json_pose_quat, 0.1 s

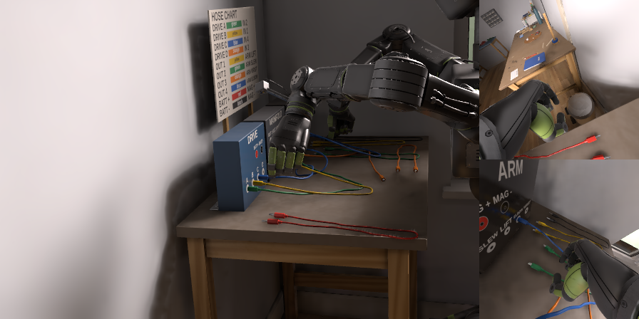R 457 -308 54, 19 -2 -98, -12 -99 0, 13, tips 17 27 106, 18 67 108, 6 43 74, -10 40 66, -21 39 59. L 469 365 138, 24 0 -97, 0 -100 0, 9, tips 17 -30 107, 18 -64 108, 6 -43 74, -10 -40 66, -21 -40 60. Base. Camera 136 1535 504, 32 -91 -26, -95 -31 -7
{"right": {"position": [0.457, -0.308, 0.054], "rotation": [0.006, 0.994, -0.060, 0.094], "gripper": 0.013, "thumb": [0.017, 0.027, 0.106], "index": [0.018, 0.067, 0.108], "middle": [0.006, 0.043, 0.074], "ring": [-0.010, 0.040, 0.066], "little": [-0.021, 0.039, 0.059]}, "left": {"position": [0.469, 0.365, 0.138], "rotation": [0.001, 0.993, 0.001, 0.118], "gripper": 0.009, "thumb": [0.017, -0.030, 0.107], "index": [0.018, -0.064, 0.108], "middle": [0.006, -0.043, 0.074], "ring": [-0.010, -0.040, 0.066], "little": [-0.021, -0.040, 0.060]}, "base": [0.000, 0.000, 0.000]}

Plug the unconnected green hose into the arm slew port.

{"right": {"position": [0.456, -0.309, 0.050], "rotation": [0.009, 0.994, -0.062, 0.092], "index": [0.018, 0.067, 0.107], "middle": [0.006, 0.044, 0.073], "little": [-0.021, 0.039, 0.060]}, "left": {"position": [0.468, 0.365, 0.138], "rotation": [0.001, 0.993, 0.001, 0.119], "index": [0.017, -0.064, 0.108], "ring": [-0.010, -0.040, 0.065]}}
